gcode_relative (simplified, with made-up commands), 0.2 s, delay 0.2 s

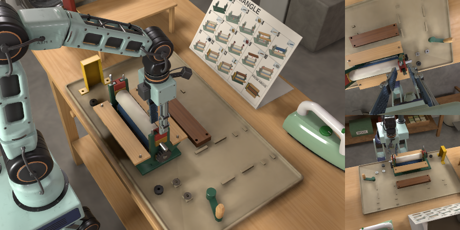R 390 -39 214, 0 0 -100, 0 -100 0, 38. Base. Camera -9 -695 1112, 37 55 -75, 83 -56 0

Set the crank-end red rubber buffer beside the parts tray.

G91 G1 X-0.2 Y0.1 Z-15.8 A0.0 B0.0 C-0.5 S38.2
